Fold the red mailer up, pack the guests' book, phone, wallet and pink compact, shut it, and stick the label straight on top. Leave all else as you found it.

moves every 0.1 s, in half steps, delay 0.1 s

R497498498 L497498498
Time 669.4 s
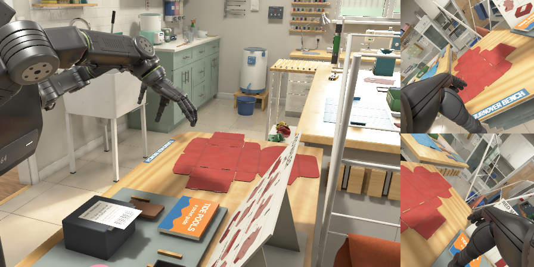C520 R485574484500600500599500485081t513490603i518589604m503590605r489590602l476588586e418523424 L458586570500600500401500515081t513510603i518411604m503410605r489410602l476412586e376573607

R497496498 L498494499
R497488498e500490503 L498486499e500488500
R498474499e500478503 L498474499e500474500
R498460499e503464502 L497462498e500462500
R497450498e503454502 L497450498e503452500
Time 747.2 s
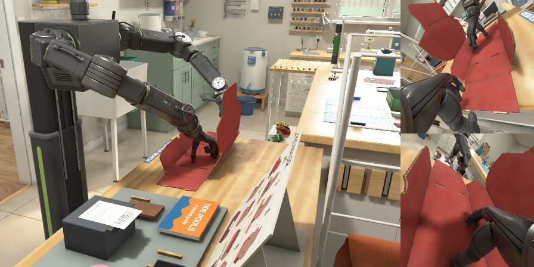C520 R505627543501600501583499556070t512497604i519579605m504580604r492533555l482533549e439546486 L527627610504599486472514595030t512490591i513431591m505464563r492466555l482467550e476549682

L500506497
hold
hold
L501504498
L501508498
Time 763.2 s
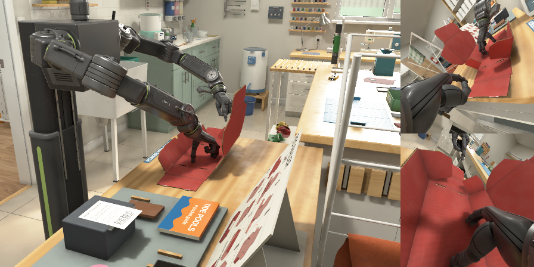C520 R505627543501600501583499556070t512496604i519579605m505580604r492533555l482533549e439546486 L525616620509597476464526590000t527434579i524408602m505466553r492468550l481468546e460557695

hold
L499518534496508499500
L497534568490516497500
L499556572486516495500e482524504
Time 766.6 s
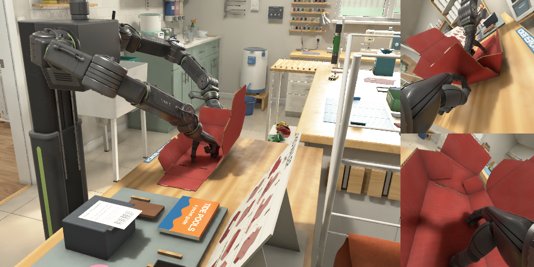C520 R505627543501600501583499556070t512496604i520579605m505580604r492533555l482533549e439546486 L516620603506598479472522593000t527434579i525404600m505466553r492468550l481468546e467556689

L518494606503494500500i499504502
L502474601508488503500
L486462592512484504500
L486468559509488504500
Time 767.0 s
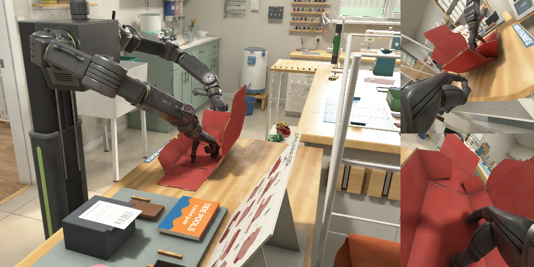C520 R505627543501600501583499556070t512496604i519579605m505580604r492533555l482533549e439546486 L519619625507598480467521592000t527434579i524407602m505466553r492468550l481468546e457550700

L491484526
hold
hold
hold
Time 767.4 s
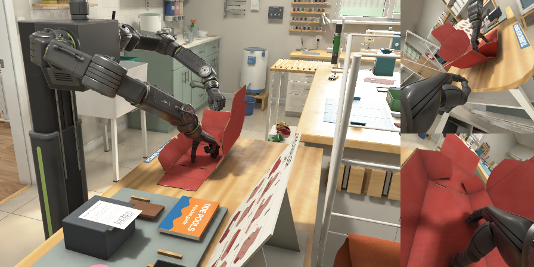C520 R505627543501600501583499556070t512496604i519579605m504580604r492533555l482533549e439546486 L517615631506598483463518591000t527434579i524407602m505466553r492468550l481468546e454548702

R494512498 L511470478506502502500
R492488497 L518438459512502504500
R490450497 L523414445516502505500e536482479
R481408496 L520408443516504505500
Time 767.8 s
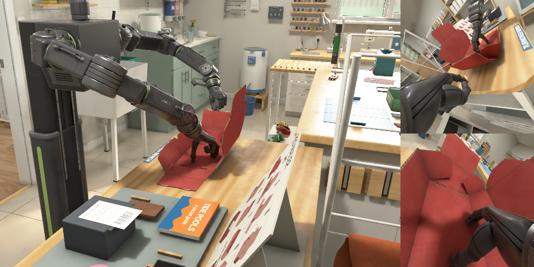C520 R505627543500600500583500556069t512498604i520580605m505581605r492533555l482533549e438544484 L519609627504599488464513592000t527434579i524407602m505466553r492468550l481468546e458547700

R470384483501498498500t500499500 L515408444516504505500
R463388460502498497500t500499500m500501500 L511414438515504506500
R461422421504496495500e431444446 L505434424512502504500
R462458390505496494500 L495454409e555498446
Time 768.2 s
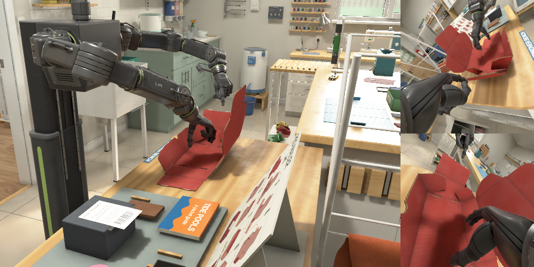C520 R500607539502600501583498556070t513498605i520580605m506581605r492533555l482533549e429533476 L522593617500600498466502594000t527434579i524407602m505466553r492468550l481468546e467545693

R464484368506496492500 L484476401504500501500e551500445
R464490361507496490500 L476486398e549500441
R462494360507496490500 L472494397e546502442
R464492371507496490500 L473496402
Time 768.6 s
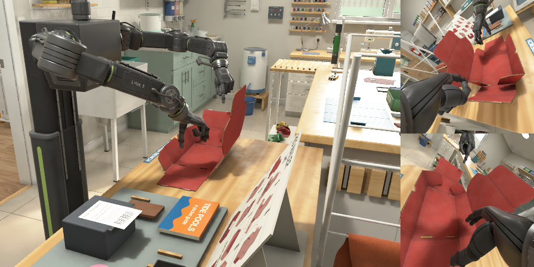C520 R494604515507600505581491558070t513498605i520580605m506581605r492533555l482533549e411532465 L520589599499600501466499594000t527434579i524407602m505466553r492468550l481468546e476545683

R474496411505496494500 L482496434
R487498458 L490498470
L496500495
hold
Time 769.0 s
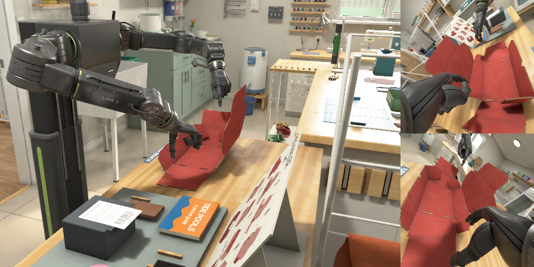C520 R490603500511599508579486559070t513498605i520580605m506581605r492533555l482533549e402536462 L517588588500600501466499594000t527434579i524407602m505466553r492468550l481468546e479545678

hold
hold
hold
L496498502
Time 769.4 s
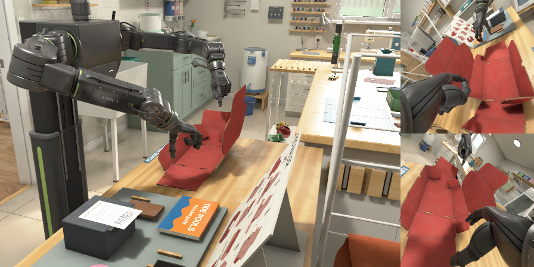C520 R490603501510599508579487560070t513498605i520580605m506581605r492533555l482533549e402536462 L517588588500600500466500594000t527434579i524407602m505466553r492468550l481468546e479545678

R499500502 L495498504
hold
hold
R499500502
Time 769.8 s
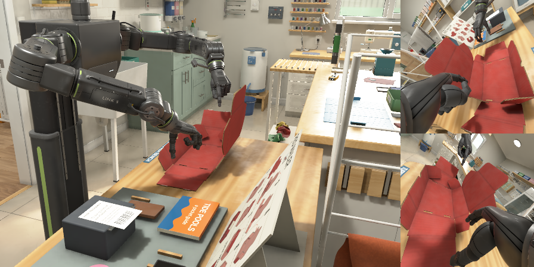C520 R491603501510599508579487560070t513498605i520580605m506581605r492533555l482533549e402536462 L517588588500600500466500594000t527434579i524407602m505466553r492468550l481468546e479545678

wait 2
Ri500501500
Rt500499500i499502500m499492499
Rt500496500i496505500m498476492
Rt500493499i494507499m499461474
Rt500493499m501467463
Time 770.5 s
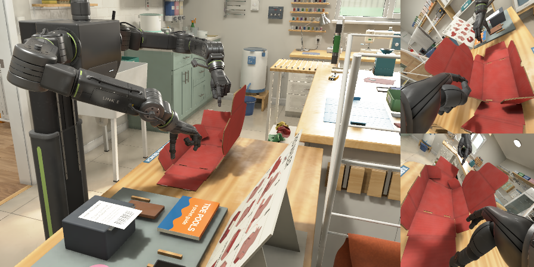C520 R491603501510599508579487560064t512494604i516586605m504554594r492533555l482533549e402536462 L517588588500600500466500594000t527434579i524407602m505466553r492468550l481468546e479545678

Ri497503499
hold
Rm500498494
Rm500500496
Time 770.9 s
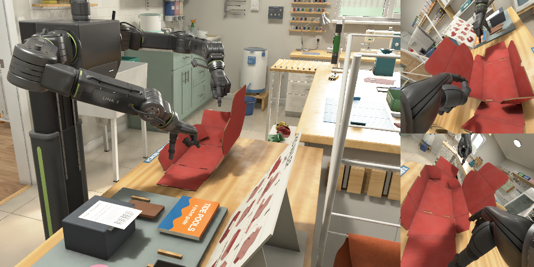C520 R491603501510599508579487560060t512490603i513589604m505537565r492533555l482533549e402536462 L517588588500600500466500594000t527434579i524407602m505466553r492468550l481468546e479545678

Rm500500497 Lt500501501
Lt500508509i499501500m500501506
Lt497528521i498502501m500498524r500500501
Lt491557525i497502502m500478545r500499503l501500501
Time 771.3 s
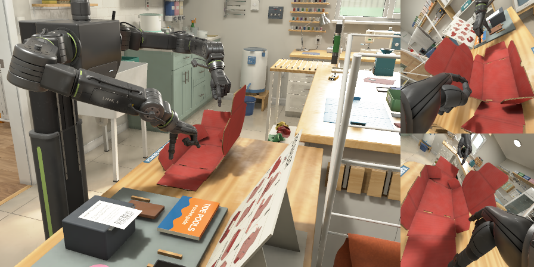C520 R491603501510599508579487560061t512489603i513589604m505537562r492533555l482533549e402536462 L517588588500600500466500594000t527444590i523408602m505468563r492468550l481468546e479545678

Lt488563515i497504502m500450543r500498505l501499503
Lt488548502i498502501m501452524l501500502
Lt493525496m501469505r500499503
Lm501485500l500500501
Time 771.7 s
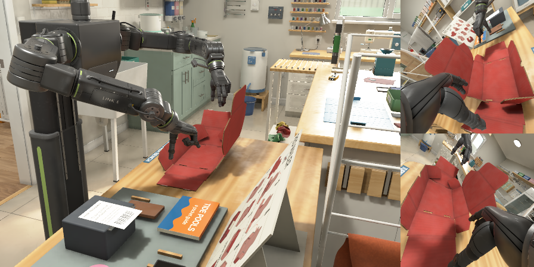C520 R491603501510599508579487560061t512489603i513589604m505537562r492533555l482533549e402536462 L517588588500600500466500594080t514507604i520411604m505418605r492466555l482468548e479545678

hold
R496502499t500507501i500497501 L496502495t499494501i500507501m500504500l500499502
R491520486t500511499i499492501 L489518462t500492501i500509501m500504499
R488540469t500513493i500488494 L481536426m500504500
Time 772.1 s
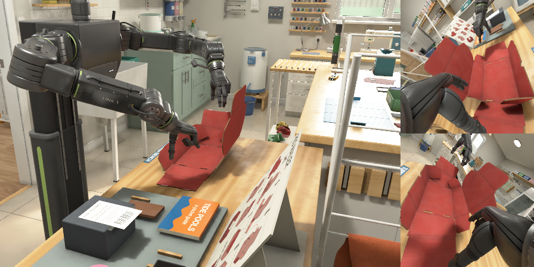C520 R490604500510599508579487560052t513496604i513584605m505537562r492533555l482533549e402537462 L517589586500600500466500594075t513505604i520417605m505416605r492466555l482467550e480545676

R485556459501502498500t500513487i500490490 L474550398
R487560458t500509489i500493488 L474556391m500503500
R488562469t500503494 L476570402498502499500
R492558484t500502498i500496495 L477584420e514544428
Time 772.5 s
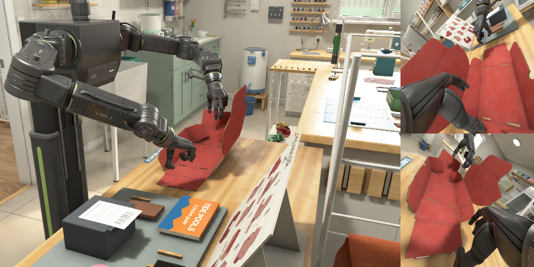C520 R488614494511599509580486559033t513509592i513572595m505537562r492533555l482533549e400542462 L513598570499600501466499594071t513502604i520420605m505418605r492466555l482467550e485550666

R497550498t500502499i501498500 L484598451e504546448
R499538504t500507499i501493500m500500498r500501499l500500499 L491604478
R499522504t500500501i500499500m500500499r500500501l500499501 L495596496
Rt500498500i500500498m500500501 L497580500
